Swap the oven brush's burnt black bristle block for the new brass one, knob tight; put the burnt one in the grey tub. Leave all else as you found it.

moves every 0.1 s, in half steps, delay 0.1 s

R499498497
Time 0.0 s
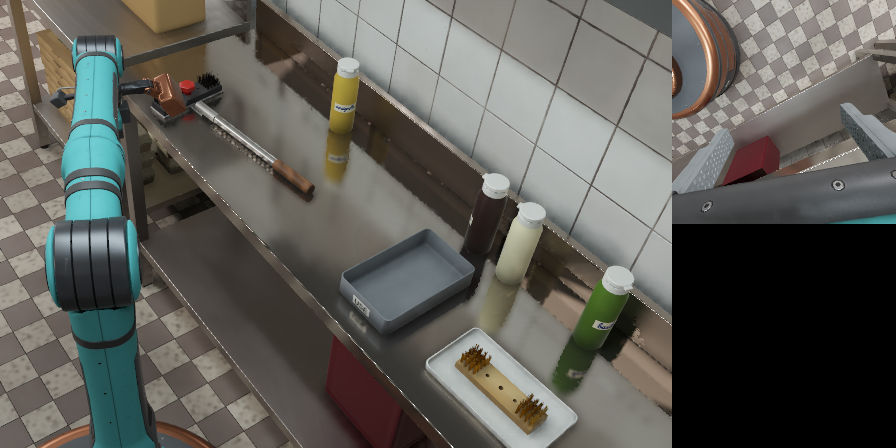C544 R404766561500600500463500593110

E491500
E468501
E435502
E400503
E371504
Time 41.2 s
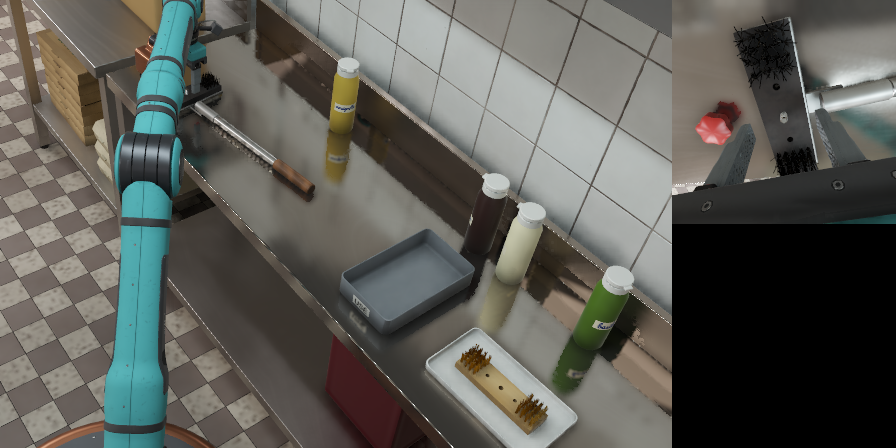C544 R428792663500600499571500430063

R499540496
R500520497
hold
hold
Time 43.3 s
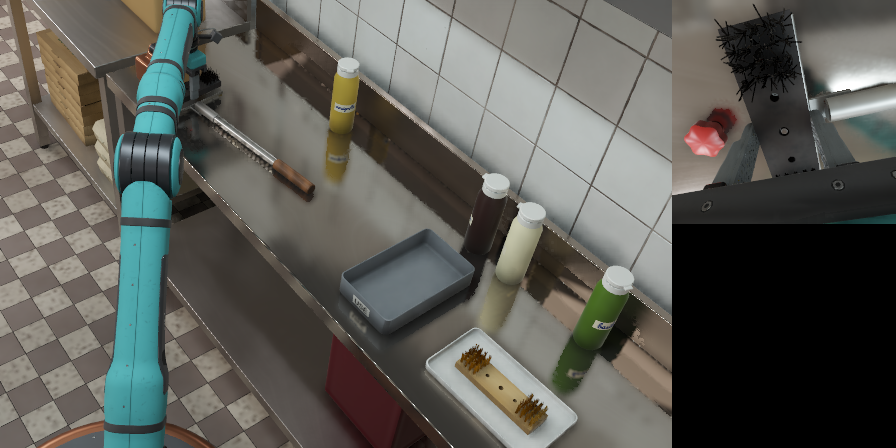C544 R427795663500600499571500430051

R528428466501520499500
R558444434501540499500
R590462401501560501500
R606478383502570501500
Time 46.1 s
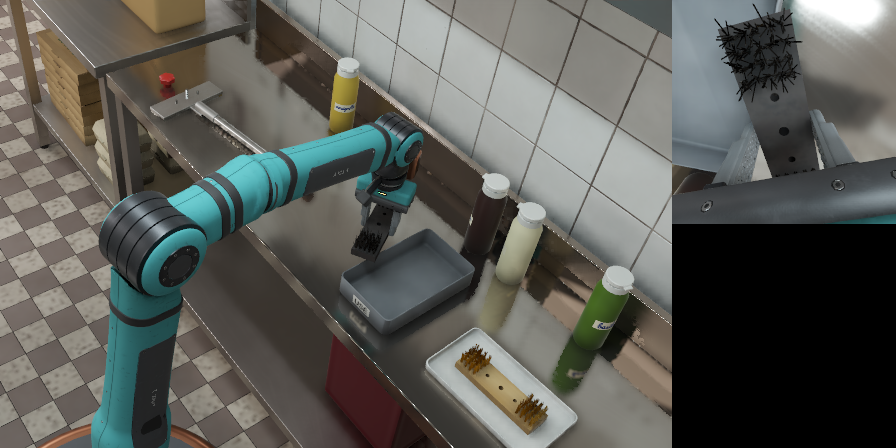C544 R547782535500600501410499543051

R593496399499562498500
R570498424499546498500
R540498455499526499500
hold
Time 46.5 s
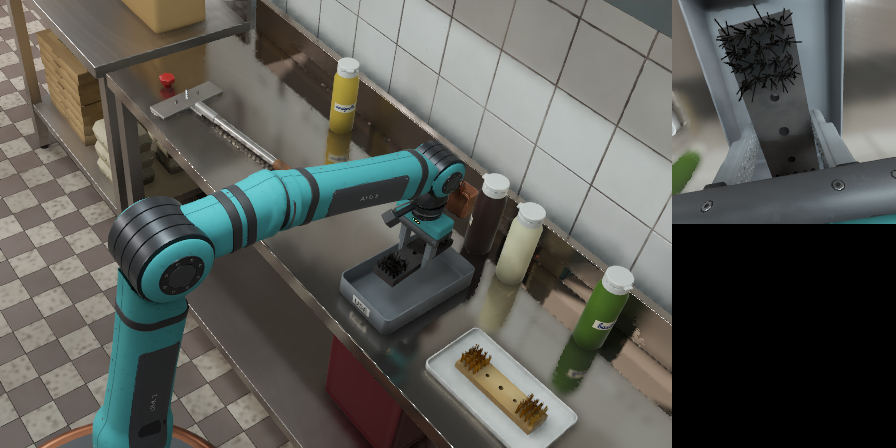C544 R563782517499600500433499574051

hold
hold
hold
hold
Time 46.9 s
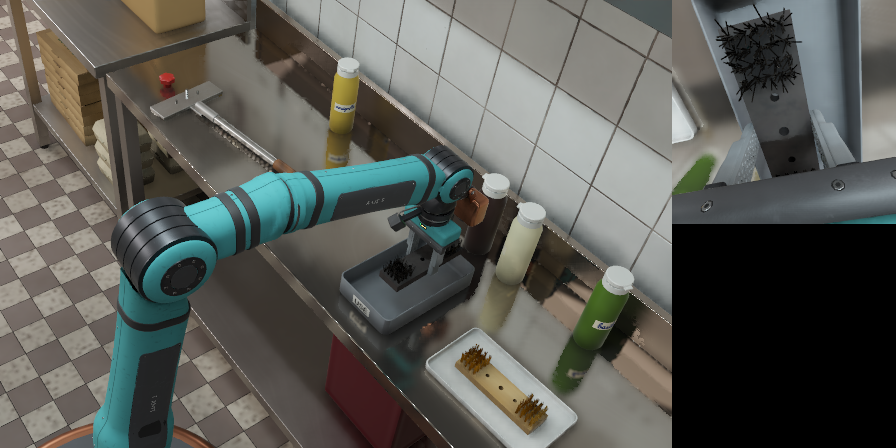C544 R566782515500600500436500577051

hold
hold
R497496500
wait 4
R483510502500502500500
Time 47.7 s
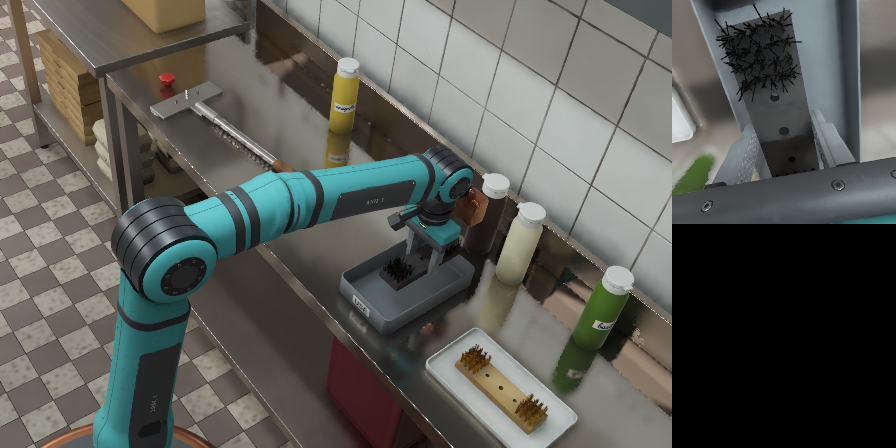C544 R566782515500600500436500577051

R468524505
R465548505
R477564502501502498500
R492574501
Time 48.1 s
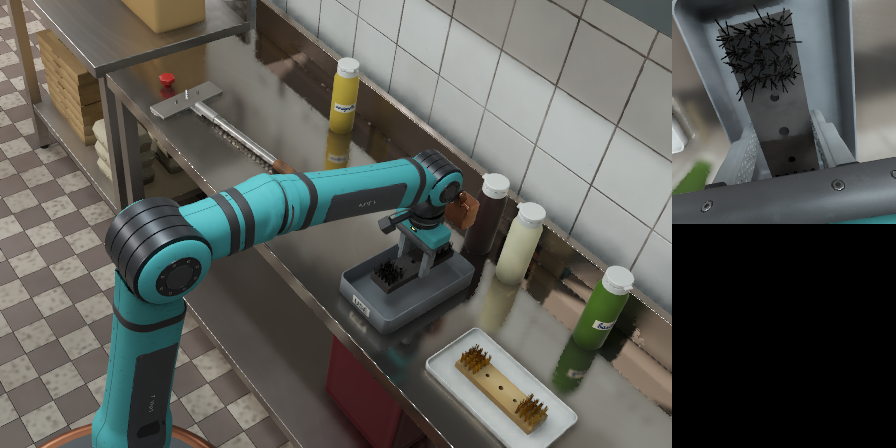C544 R561787516500600499437500578051

R498572499
R498556499
R498538496
R498516499
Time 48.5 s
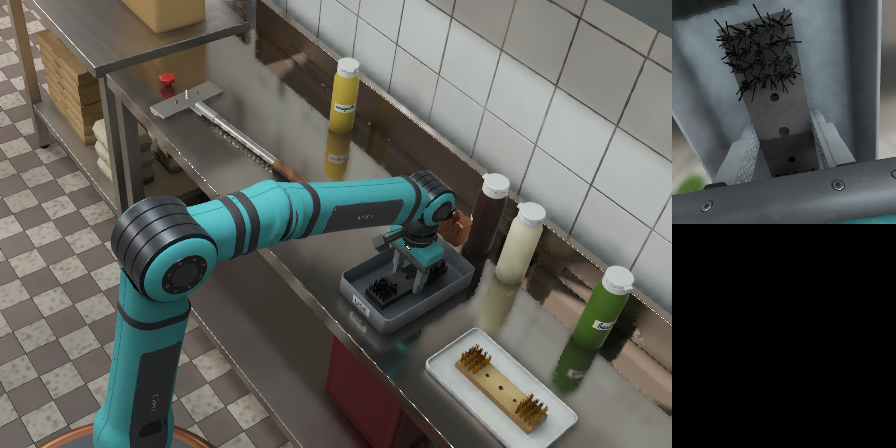C544 R561799516500600500438500578051

R498506499500500500515
R498500499
hold
hold
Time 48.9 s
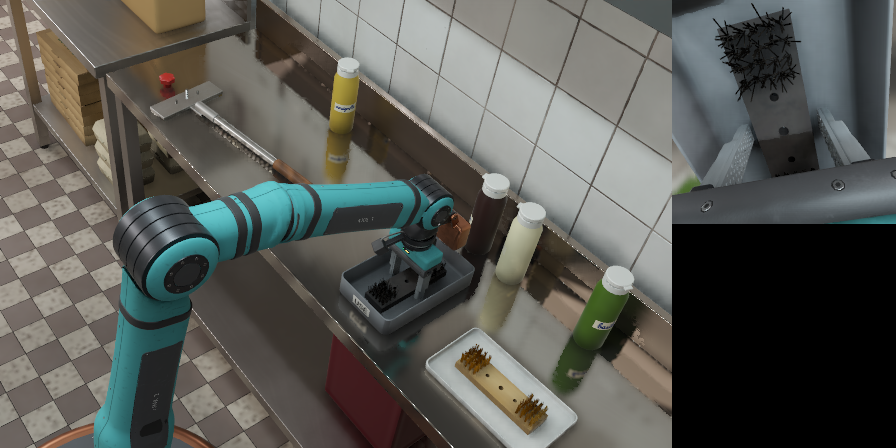C544 R561801516500600500438500578066

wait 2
R498470499
R501442496500498500500
R508408483500488500500
R522394463500474500506
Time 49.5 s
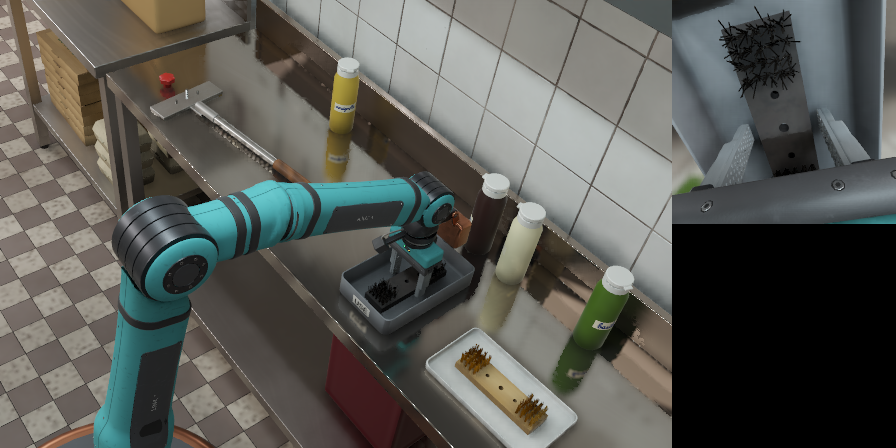C544 R561797516500600500437500578066

R544414428500448500500
R563444396500424500500
R577476372500408500500
R581490365500402500500
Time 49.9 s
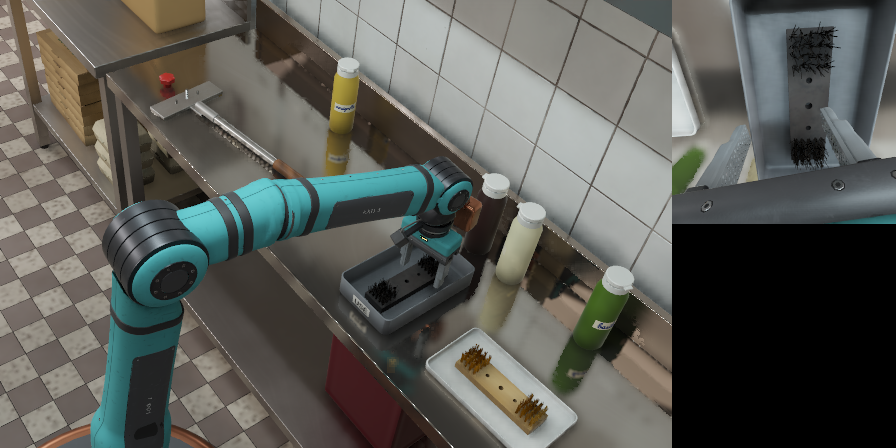C544 R567783507500600500420500560072

R582496364500400500500
R582498363498400501500
R584498362498400500500
R582498364498402500500
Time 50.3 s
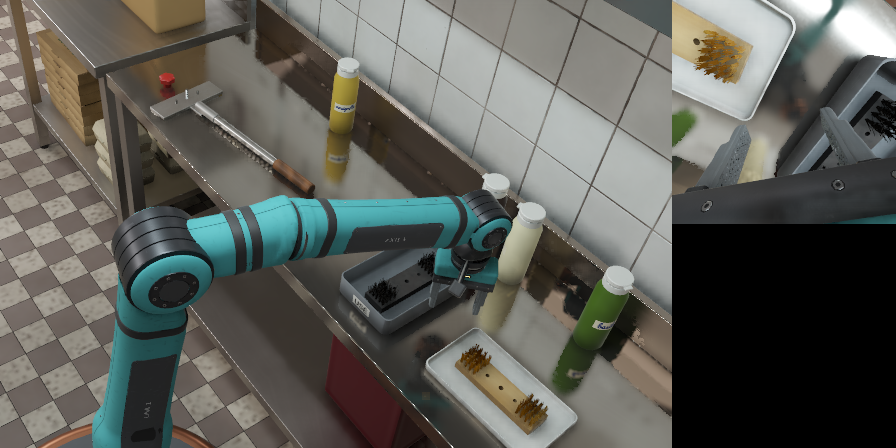C544 R581782485500600501400500507072

R582500367498404500500
R576502375498408498500
R564506398498424499500
R544510426498444499500
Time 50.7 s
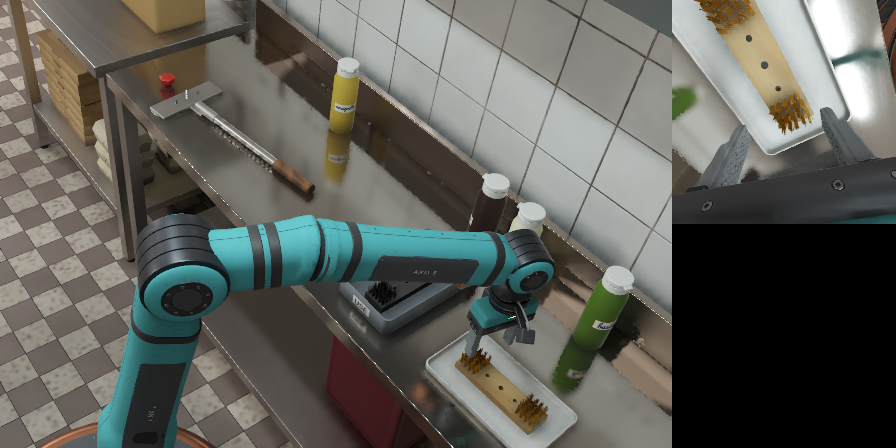C544 R595782463500600501412500453072

R524508458498470499500
hold
hold
hold
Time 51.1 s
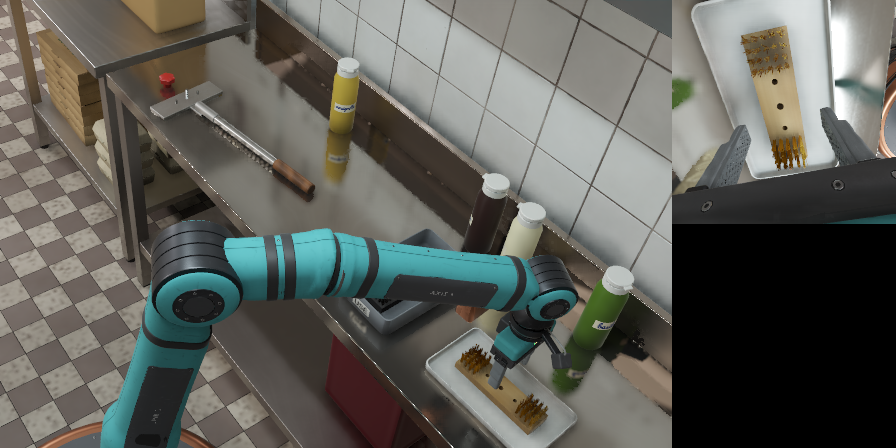C544 R601784453500600501426500432072

R499498501
hold
R499498501
R497498503
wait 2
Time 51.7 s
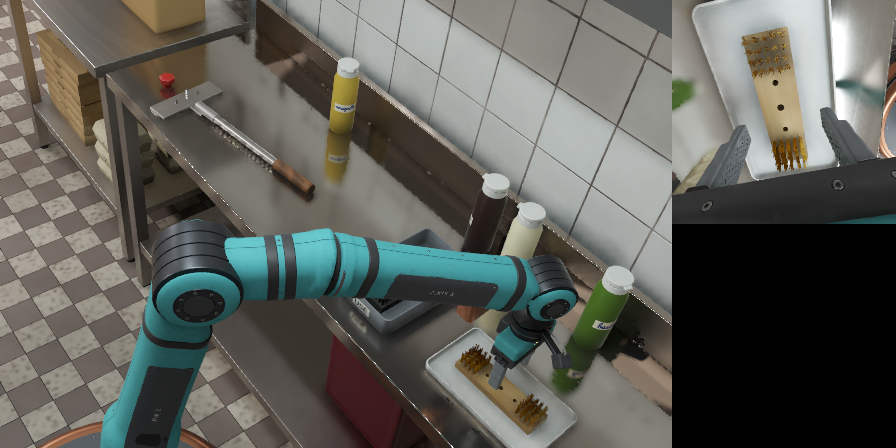C544 R601784453500600500426500433072

hold
R500522503500502500496
R502548507500504500500
R502576510500506500500
R500582508500506500500
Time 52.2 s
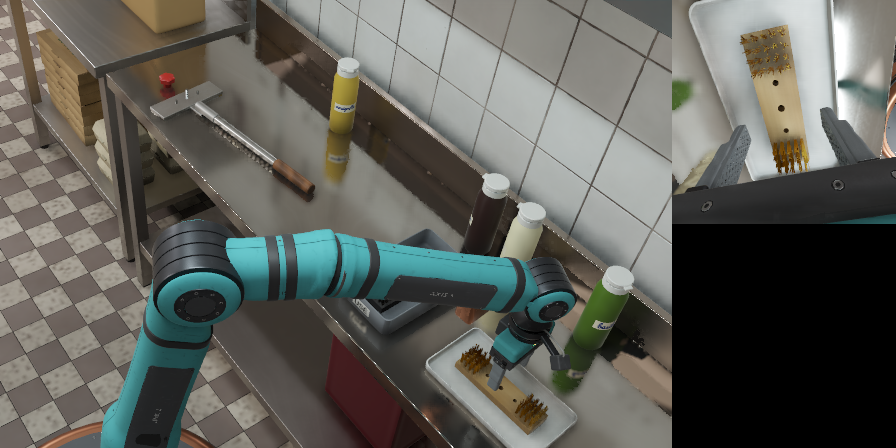C544 R601787453500600500426500433072

R498568506
R497546503
R499524502
hold
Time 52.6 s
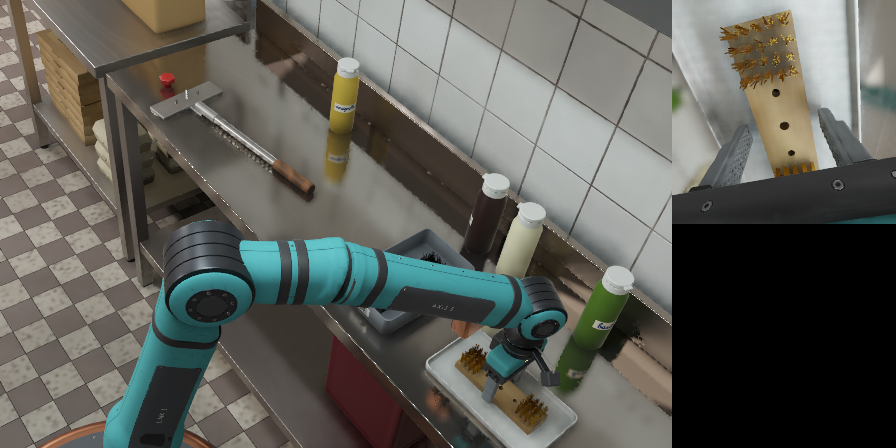C544 R601799455500600500424500435068

hold
hold
R497498500500500500460
R497498500500500500460
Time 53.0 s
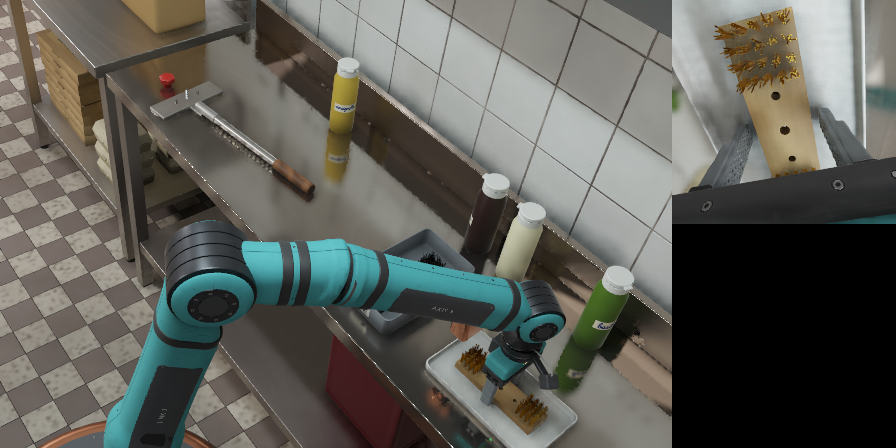C544 R601801455500600500424500435068

R497498500500500500460
R497498500500500500490
R497498500500500500490
R498498499500500500490
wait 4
R499470502
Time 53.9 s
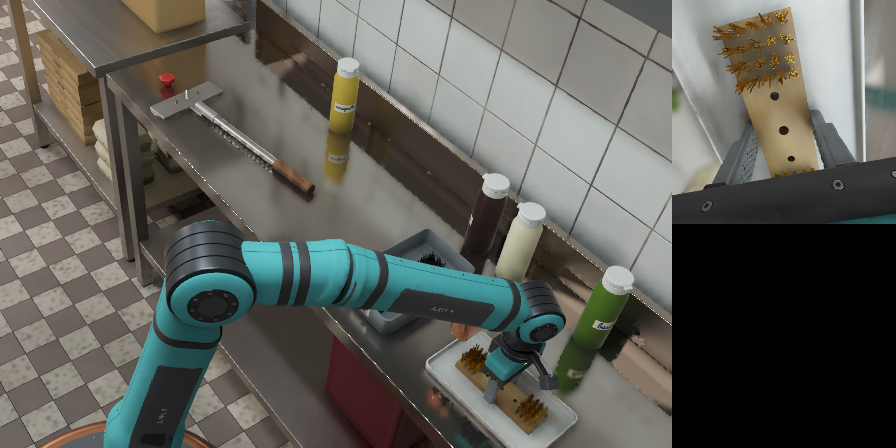C544 R601801455500600500424500435051

R495440506
R475410529500494500500
R451402555500486500500
R423424590500478500500
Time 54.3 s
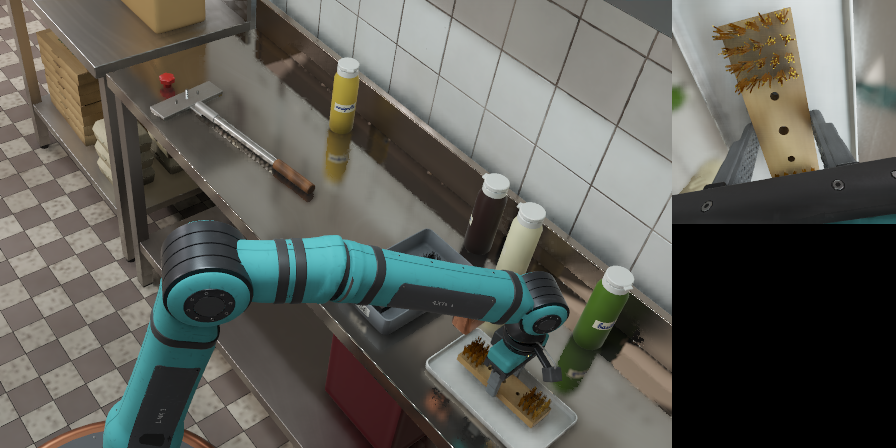C544 R601794456500600500424500435051

R407452613500472500500
R396482625500470500500
R394494629500468500500
R392498629501468502500
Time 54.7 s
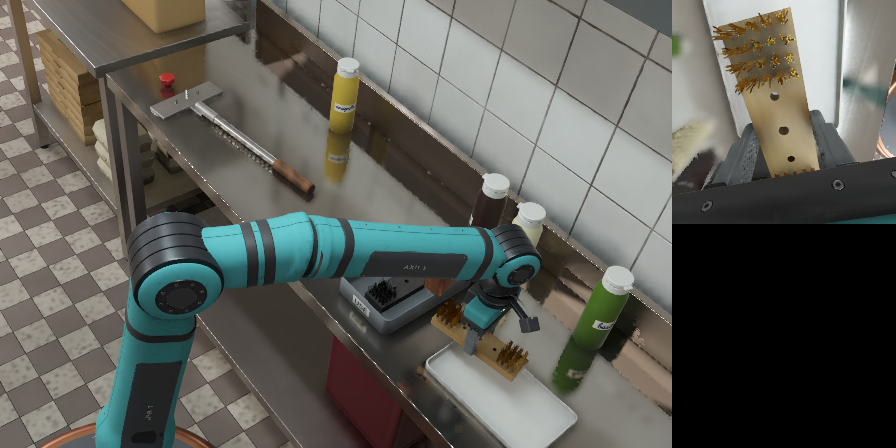C544 R587784472500600500434500425051

R393498629501468502500
R393498629501468502500
R392498631503468501500
R391498630503468501500
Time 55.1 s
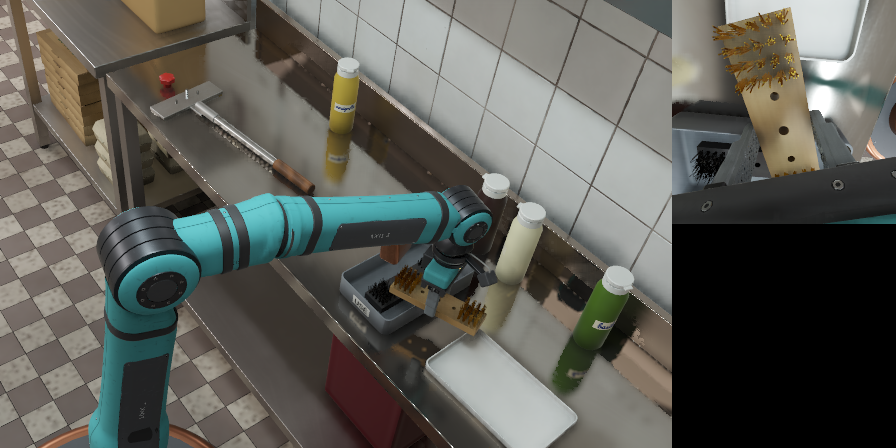C544 R569784494500600499449499414051

R392498630503468501500
R392498628501468502500
R393500629501468502500
R392498629501468502500
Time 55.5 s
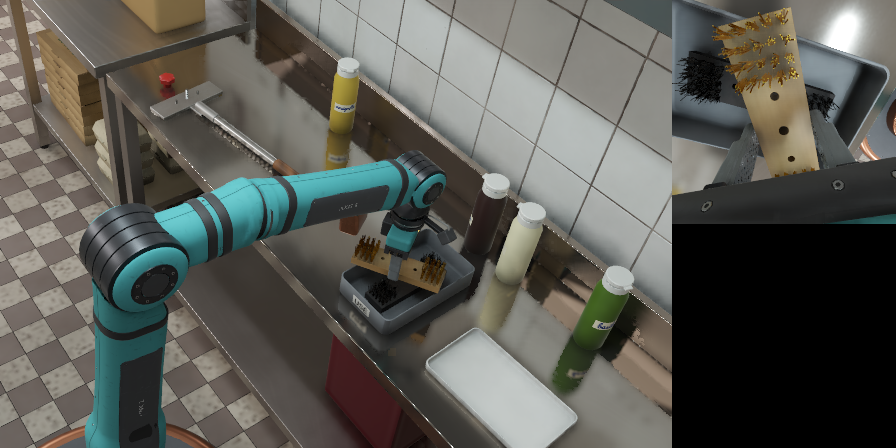C544 R552784515500600500466500406051

R392498630503468501500
R393498629502468501500
R393498629502468502500
R394498629502468500500
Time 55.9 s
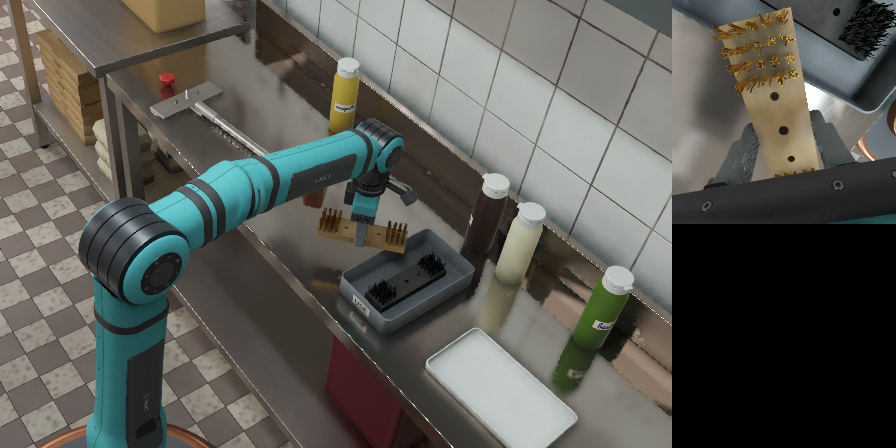C544 R534784537500600499484499401051

R392498628502468500500
R393500628502468502500
R393498629502468502500
R393498628500468502500
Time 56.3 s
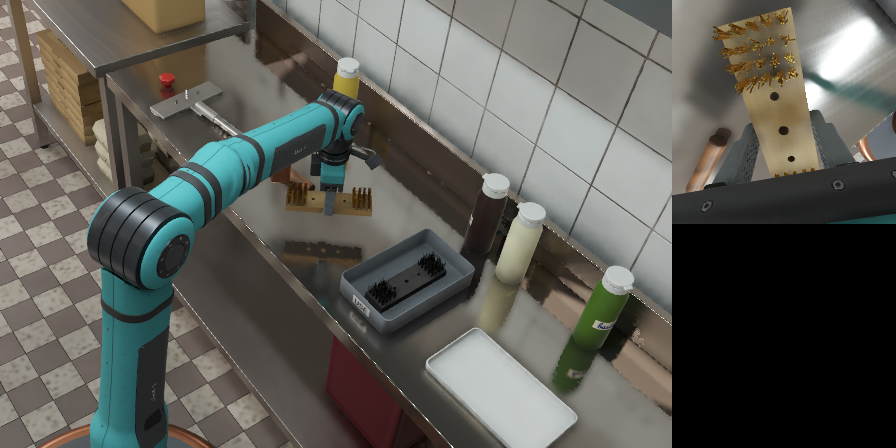C544 R516784559501600500502500400051

R393498629500468500500
R393498629500468500500
R392498629502468500500
R392498629502468502500
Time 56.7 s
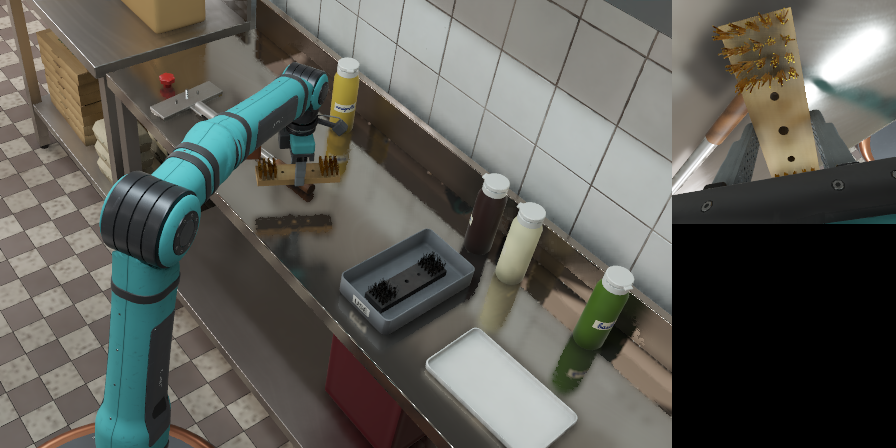C544 R499784580501600499520499402051

R393498629501468502500
R394498628501468502500
R392500629502468501500
R393500629502468501500
